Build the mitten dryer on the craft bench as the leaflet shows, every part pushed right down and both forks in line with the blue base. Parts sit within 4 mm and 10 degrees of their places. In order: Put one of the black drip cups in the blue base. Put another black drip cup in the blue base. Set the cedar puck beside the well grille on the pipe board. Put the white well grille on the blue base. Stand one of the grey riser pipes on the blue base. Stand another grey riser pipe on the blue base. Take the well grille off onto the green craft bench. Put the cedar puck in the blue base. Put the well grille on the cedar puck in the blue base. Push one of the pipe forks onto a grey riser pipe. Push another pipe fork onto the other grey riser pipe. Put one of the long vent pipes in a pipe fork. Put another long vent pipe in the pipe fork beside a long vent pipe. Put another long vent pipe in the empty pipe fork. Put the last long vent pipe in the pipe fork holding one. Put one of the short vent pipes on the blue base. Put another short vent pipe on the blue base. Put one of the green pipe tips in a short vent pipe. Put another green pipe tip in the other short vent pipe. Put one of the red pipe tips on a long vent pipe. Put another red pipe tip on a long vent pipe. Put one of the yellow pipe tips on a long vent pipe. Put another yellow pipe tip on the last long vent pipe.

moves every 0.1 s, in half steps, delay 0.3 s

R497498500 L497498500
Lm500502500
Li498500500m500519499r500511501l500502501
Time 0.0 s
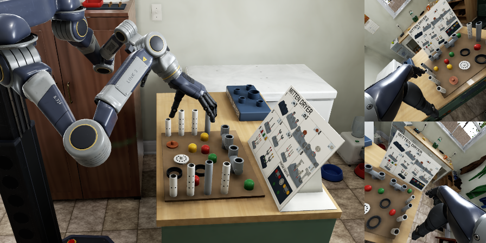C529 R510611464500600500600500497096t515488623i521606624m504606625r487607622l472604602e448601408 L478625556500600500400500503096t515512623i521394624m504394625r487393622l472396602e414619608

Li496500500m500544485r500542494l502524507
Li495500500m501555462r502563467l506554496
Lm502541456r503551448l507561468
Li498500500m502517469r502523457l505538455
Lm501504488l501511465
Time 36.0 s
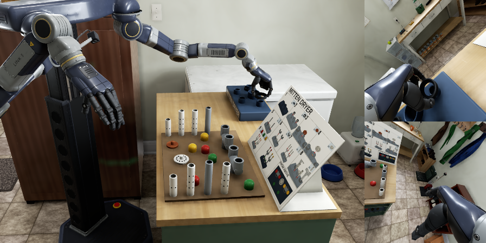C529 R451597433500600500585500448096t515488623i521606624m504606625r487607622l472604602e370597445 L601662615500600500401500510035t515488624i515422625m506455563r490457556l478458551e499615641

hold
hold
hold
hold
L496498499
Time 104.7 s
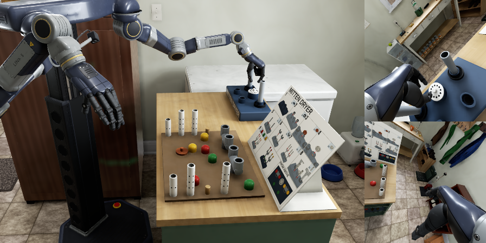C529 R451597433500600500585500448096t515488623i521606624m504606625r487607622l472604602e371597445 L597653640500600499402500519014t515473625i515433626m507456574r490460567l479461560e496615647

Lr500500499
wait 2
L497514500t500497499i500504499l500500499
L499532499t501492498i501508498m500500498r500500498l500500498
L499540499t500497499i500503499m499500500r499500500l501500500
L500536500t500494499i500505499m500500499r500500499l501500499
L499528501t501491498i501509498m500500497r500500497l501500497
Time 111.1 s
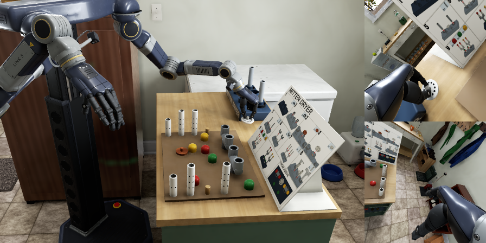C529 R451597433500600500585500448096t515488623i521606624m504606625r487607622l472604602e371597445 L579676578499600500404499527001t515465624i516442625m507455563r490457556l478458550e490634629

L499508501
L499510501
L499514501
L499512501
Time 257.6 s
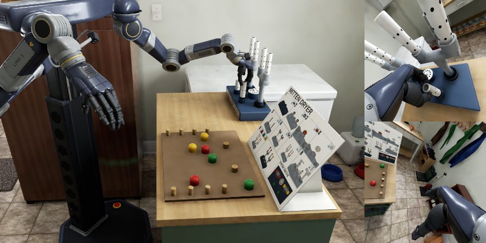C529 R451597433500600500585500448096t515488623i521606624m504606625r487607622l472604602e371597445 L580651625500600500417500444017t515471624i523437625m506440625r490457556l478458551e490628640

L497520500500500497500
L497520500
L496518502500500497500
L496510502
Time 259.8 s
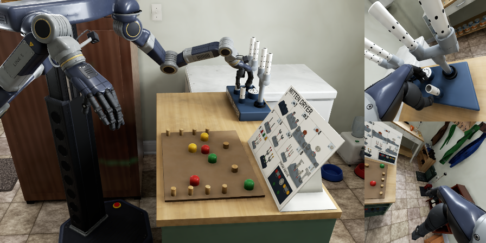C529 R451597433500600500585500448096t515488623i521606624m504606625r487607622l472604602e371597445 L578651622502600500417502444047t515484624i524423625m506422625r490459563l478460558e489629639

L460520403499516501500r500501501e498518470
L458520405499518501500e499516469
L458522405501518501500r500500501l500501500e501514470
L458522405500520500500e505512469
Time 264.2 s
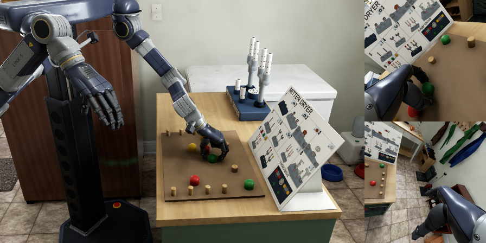C529 R451597433500600500585500448096t515488623i521606624m504606625r487607622l472604602e371597445 L533682511500600501400500509044t515483624i524424625m506424625r490460566l479461559e493634592

hold
Li500504500m500504500
L499500504t500496500i500504500m500504500
Lt500496500i500504500m500504500
Lt500496500i500504500m500504500
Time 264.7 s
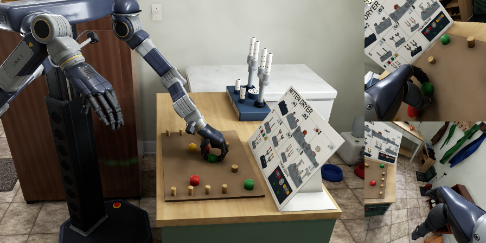C529 R451597433500600500585500448096t515488623i521606624m504606625r487607622l472604602e371597445 L533682511500600500400500509036t515478624i524428625m506428625r490460566l479461559e493634592

L500498503t500496500i500504500m501504500
Lt500498499i500499500m501500500
L500496503t500492498i500502499m500502499r500500498l500499499
L500484503t501487497i499504499m499505498r500500497l501500497e510492501
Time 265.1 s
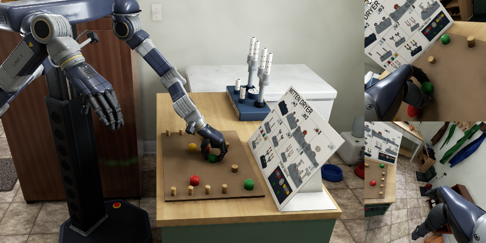C529 R451597433500600500585500448096t515488623i521606624m504606625r487607622l472604602e371597445 L533682511500600500400500509029t515476625i524432625m506432625r490460566l479461559e493634592

L499472501t501486497i499507499m499507498l501499497
L499478501r500500497
Li499507499m500508498r500500497l501500498
Lt501487497i499507498l500500498
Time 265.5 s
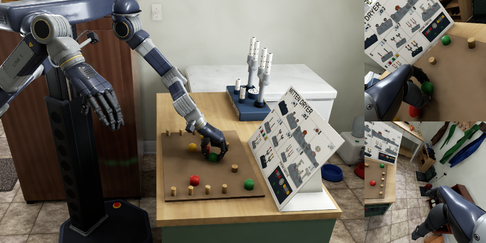C529 R451597433500600500585500448096t515488623i521606624m504606625r487607622l472604602e371597445 L533679511500600500400500509027t515474624i524431625m506431625r490460564l479461557e494633592

Lr500500497l500500498
hold
L499498504r500499497l500499498
hold
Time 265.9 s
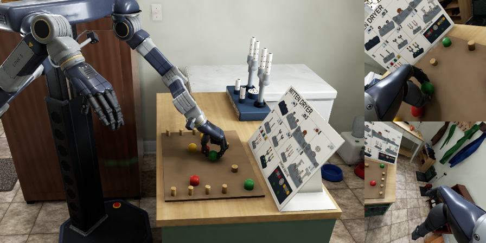C529 R451597433500600500585500448096t515488623i521606624m504606625r487607622l472604602e371597445 L533678511500600500400500509027t515474624i523432625m506432625r490460561l479460555e495633592

L499494504
L502474507r500499498l500499498
L505452515
L511436541500496500500
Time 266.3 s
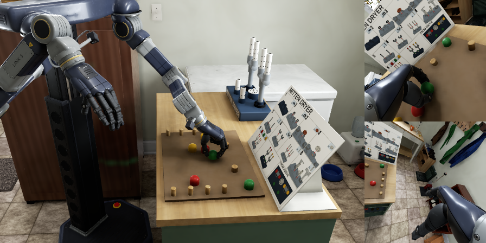C529 R451597433500600500585500448096t515488623i521606624m504606625r487607622l472604602e371597445 L533678511500600501400500510027t515474624i523432625m506432625r490459558l479459552e495633592

L520432566500492500500r499499499e514494541
L526446586499488501500e507500554
L529462597500486500500e496506560
L529476603500484500500e489510561
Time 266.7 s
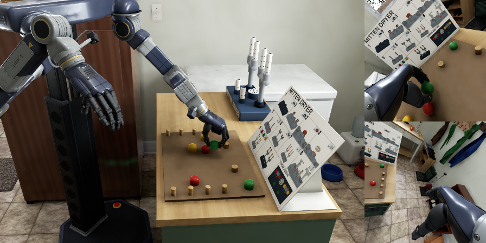C529 R451597433500600500585500448096t515488623i521606624m504606625r487607622l472604602e371597445 L536665519500600500400500507027t515474624i523432625m506432625r490458556l478459551e497632597

L531482604500482500500e486512558
L529486605501480501500e483512553
L531486604501478501500e481508549
L531486604500478500500e481506546
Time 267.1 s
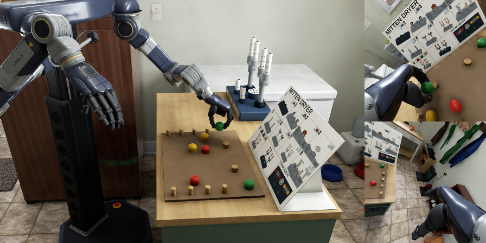C529 R451597433500600500585500448096t515488623i521606624m504606625r487607622l472604602e370597445 L542659540500600499400500494027t515474624i523432625m506432625r490458556l478458551e495634611

L531484604500476500500e481504543
L531484604500476500500e484502540
L532486605501476499500e485500536
L531486604503476500500e488498533
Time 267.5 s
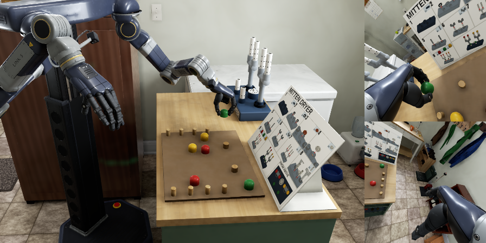C529 R451597433500600500585500448096t515488623i521606624m504606625r487607622l472604602e371597445 L549656563500600499403500477027t515474624i523432625m506432625r490458556l478458551e490636622

L531486604501474501500e491494530
L531486604500474500500e492492531
L531484604500476500500e494490530
L531484604500476500500e496488527
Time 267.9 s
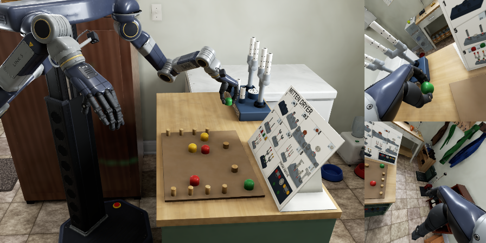C529 R451597433500600500585500448096t515488623i521606624m504606625r487607622l472604602e371597445 L557653586500600500408500460027t515474624i523432625m506432625r490458556l478458551e487636629

L531486604500476500500e499486527
L531486604501478499500e502484527
L529484603501478499500e503482525
L529484603501480499500e506480525
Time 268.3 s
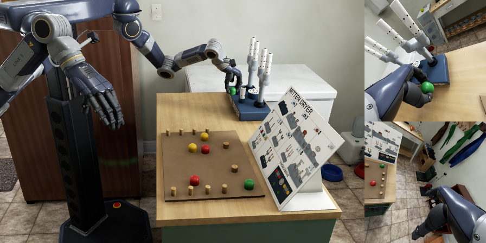C529 R451597433500600500585500448096t515488623i521606624m504606625r487607622l472604602e371597445 L563650605499600499416499445027t515474624i523432625m506432625r490458556l478458551e485634634

L530486601500482500500e509478525
L529486600500482500500e510474524
L529484597501484499500
L522488579501488499500
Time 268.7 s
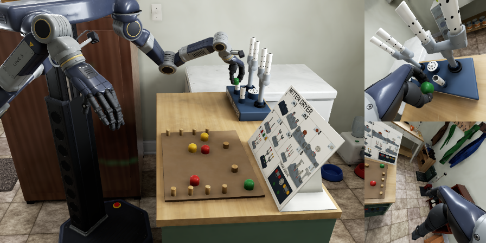C529 R451597433500600500585500448096t515488623i521606624m504606625r487607622l472604602e371597445 L570647628500600500426500433027t515474624i523432625m506432625r490458556l478458551e486631640

L515492559501492499500
L509492539
L506494525500498500500
L502496516
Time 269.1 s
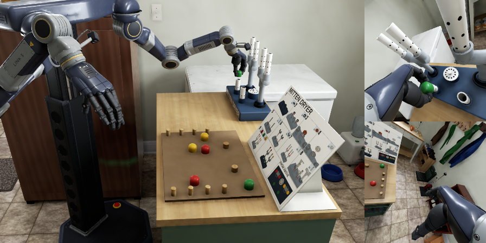C529 R451597433500600500585500448096t515488623i521606624m504606625r487607622l472604602e371597445 L577645648500600500434499425027t515474624i523432625m506432625r490458556l478458551e488625645

L500498508
L499498504
hold
hold
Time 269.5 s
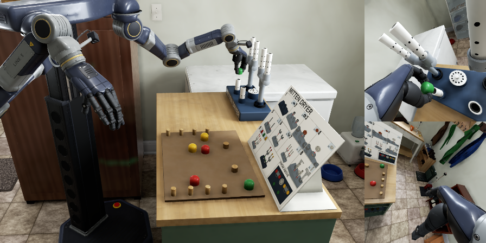C529 R451597433500600500585500448096t515488623i521606624m504606625r487607622l472604602e371597445 L578644652499600499435499424027t515474624i523432625m506432625r490458556l478458551e489623646

hold
hold
hold
L497498497
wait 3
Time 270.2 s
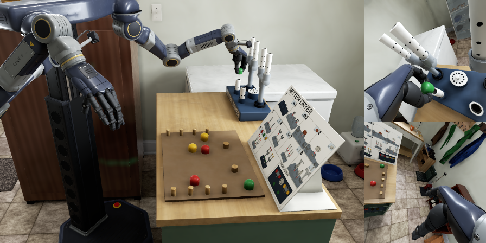C529 R451597433500600500585500448096t515488623i521606624m504606625r487607622l472604602e371597445 L578644652500600500435499424027t515474624i523432625m506432625r490458556l478458551e489623646

L496512502
L494528500
L496534499
L496532499e490510499
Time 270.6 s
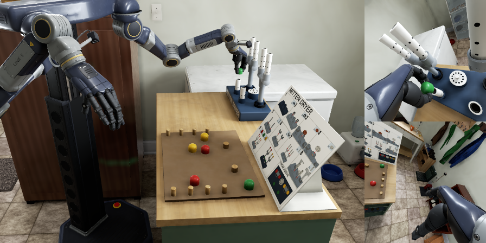C529 R451597433500600500585500448096t515488623i521606624m504606625r487607622l472604602e371597445 L578644652500600500435500424027t515474624i523432625m506432625r490458556l478458551e489623646

L497528500
L497522500i500506499m500508497r500499500
L497522500
L497522500
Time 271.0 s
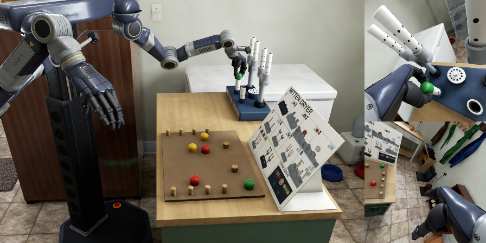C529 R451597433500600500585500448096t515488623i521606624m504606625r487607622l472604602e371597445 L577652652499600500435499424027t515474624i523432625m506432625r490458556l478458551e487626645

L499514501
hold
hold
hold
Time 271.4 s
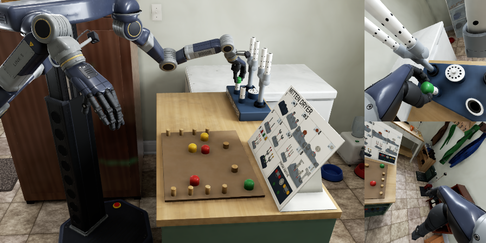C529 R451597433500600500585500448096t515488623i521606624m504606625r487607622l472604602e371597445 L577657652500600500435500424027t515474624i524433625m506432625r490457556l478458551e485628644

L497498500t500493499i499503500m500504499
Lt499500500i500501500m500501500
Lt500501500i500498500m500498500
L497498500t500502500i500497500m500497500
Lt500503500i500496500m500496500
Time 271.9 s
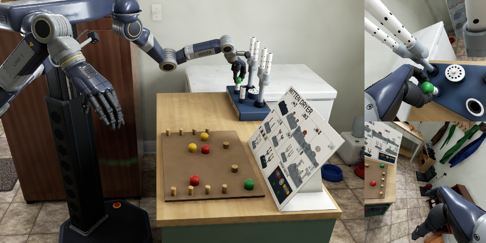C529 R451597433500600500585500448096t515488623i521606624m504606625r487607622l472604602e371597445 L577657652500600500435500424028t515475625i524432626m506432625r490457556l478458551e485628644

Lt500507500i500493500m500493500r500501502l500501501
L499498501r500500504l501503503
Lr500501504l501502505
Lr500503504
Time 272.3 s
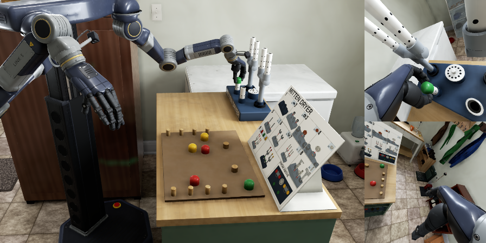C529 R451597433500600500585500448096t515488623i521606624m504606625r487607622l472604602e371597445 L577657652500600500435499424037t515479625i524428626m506427625r490457556l478459551e485628644

L497494500t500502500i500498500m500498500r500502504l500500502
L497474500r500501505l500499503
L499452499m500499500l500500504
L495432485l500500503
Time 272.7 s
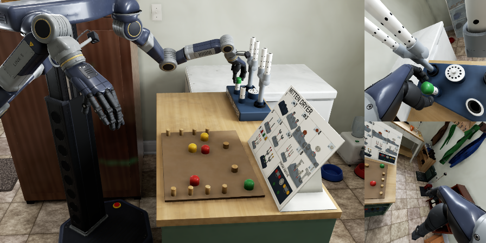C529 R451597433500600500585500448096t515488623i521606624m504606625r487607622l472604602e371597445 L577656652500600500435499424045t515483625i524423626m506423625r490460562l479461556e485628644

L492426465500504500500r500500501e523474505
L490448432500512500500e517486497
L488476408500518500500e512502484
L485502397500522500500e507514476
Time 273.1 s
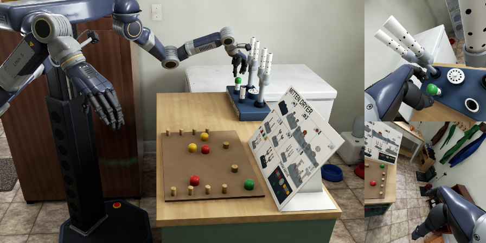C529 R451597433500600500585500448096t515488623i521606624m504606625r487607622l472604602e371597445 L577645649500600500434500425048t515484625i524422626m506422625r490460566l478461559e488625645

L486518396500524500500e502520472
L488526397500526500500e502520472
L486528398500526500500e501518473
L485528400497528500500
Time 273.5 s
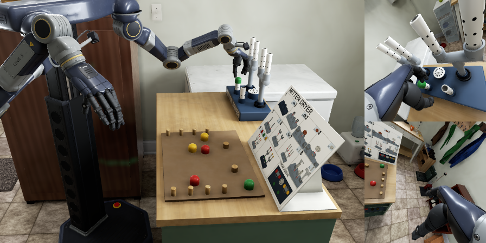C529 R451597433500600500585500448096t515488623i521606624m504606625r487607622l472604602e371597445 L574642626500600500423500437048t515484625i524422626m506422625r490460566l478461559e490626641

L486528398497530500500
L486528398500530500500
L485528397500530500500e509508473
L486528398500530500500e511504474
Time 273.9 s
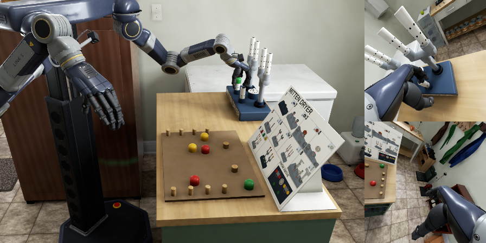C529 R451597433500600500585500448096t515488623i521606624m504606625r487607622l472604602e371597445 L572649604500600500411500454048t515484625i524422626m506422625r490460566l478461559e490630635

L487526401500530500500e512504470
L485528400499528499500e513502466
L485528400499526499500
L487528401499522501500
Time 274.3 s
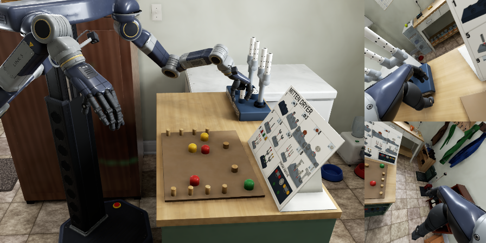C529 R451597433500600500585500448096t515488623i521606624m504606625r487607622l472604602e371597445 L569655581500600501403500476048t515484625i524422626m506422625r490460566l478461559e492632628

L487526407499520501500
L490520424499516499500
L493514444499510499500
L494508463499506499500
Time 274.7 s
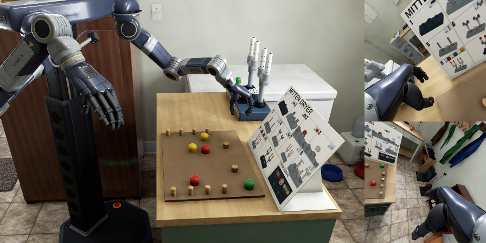C529 R451597433500600500585500448096t515488623i521606624m504606625r487607622l472604602e371597445 L566661559499600500400499493048t515484625i524422626m506422625r490460566l478461559e496632620

L495504479e510492490
L497504489
L498502493500502500500
hold
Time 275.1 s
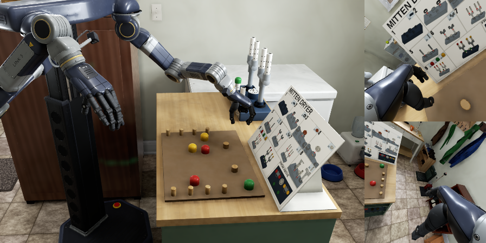C529 R451597433500600500585500448096t515488623i521606624m504606625r487607622l472604602e370597445 L565664549500600500400500499048t515484625i524422626m506422625r490460566l478461559e497632615

hold
hold
hold
hold
L499498504
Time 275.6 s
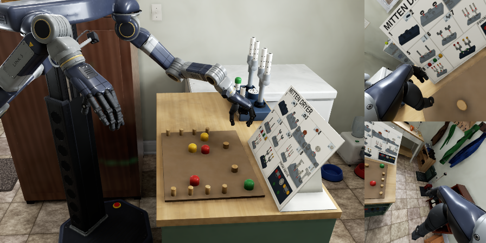C529 R451597433500600500585500448096t515488623i521606624m504606625r487607622l472604602e370597445 L565664548500600500400500500048t515484625i524422626m506422625r490460566l478461559e498631615

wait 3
B500500495
B502499482
L499500501 B504498465
B505498450
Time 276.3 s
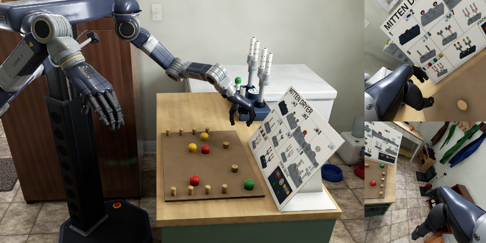C529 R451597433500600500585500448096t515488623i521606624m504606625r487607622l472604602e370597445 L565664548500600500400500500048t515484625i524422626m506422625r490460566l478461559e498631614

B505497442
B506497442
B505498449
B503499462
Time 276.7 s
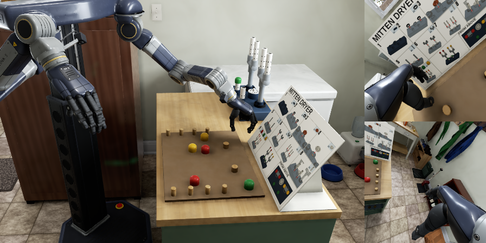C529 R436597427500600500578500438096t515488623i521606624m504606625r487607622l472604602e354597449 L562664527500600500401500512048t515484625i524422626m506422625r490460566l478461559e504631598

B502499479
hold
hold
hold
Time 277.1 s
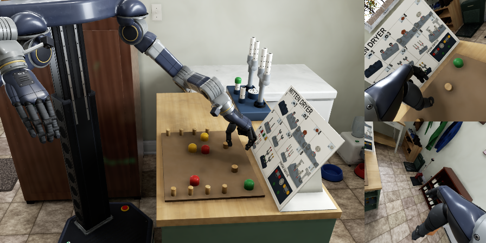C529 R416597421500600500569500428096t515488623i521606624m504606625r487607622l472604602e341597454 L555664503500600500403500525048t515484625i524422626m506422625r490460566l478461559e508631584

hold
hold
L499500499
L504504482500506500500
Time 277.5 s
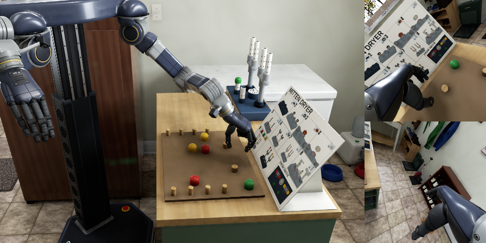C529 R416597421500600500569500428096t515488623i521606624m504606625r487607622l472604602e341597454 L555664503500600500403500526048t515484625i524422626m506422625r490460566l478461559e508631584

L509508459500512500500
L513512437500520500500
L517514425500528500500
L517514425499532499500
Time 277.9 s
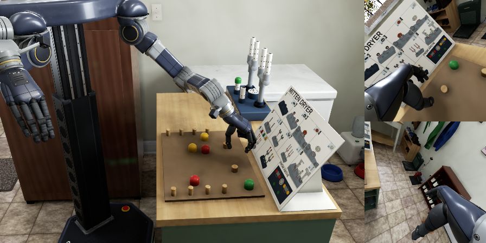C529 R416597421500600500569500428096t515488623i521606624m504606625r487607622l472604602e341597454 L556665500500600500404500529048t515484625i524422626m506422625r490460566l478461559e509629581

L515512429499530499500
L511510442499524499500
L509506456497516500500
L508504472497510500500
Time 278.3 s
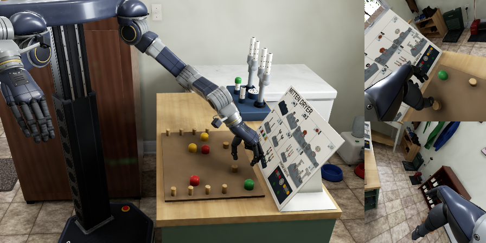C529 R416597421500600500569500428096t515488623i521606624m504606625r487607622l472604602e341597454 L559669483500600501412500548048t515484625i524422626m506422625r490460566l478461559e511623570

L504504482499506499500
L501502490
L500500494
hold
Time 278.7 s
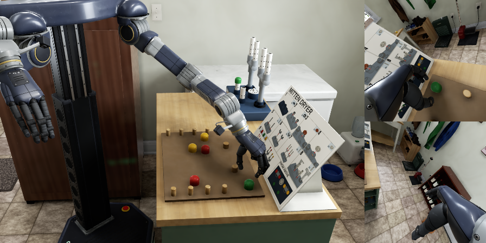C529 R416597421500600500569500428096t515488623i521606624m504606625r487607622l472604602e341597454 L561670474500600500418500557048t515484625i524422626m506422625r490460566l478461559e511620563

hold
hold
hold
hold
